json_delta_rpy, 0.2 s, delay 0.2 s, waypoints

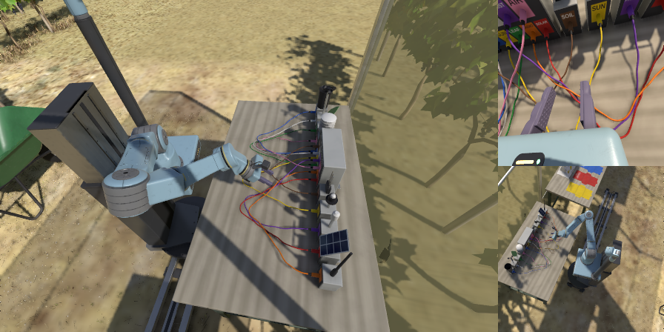R 527 -161 121, 76 -13 -63, -16 -99 1, 40. Camera 492 -643 812, -4 63 -77, 100 0 -6

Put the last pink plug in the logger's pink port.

{"done": true}
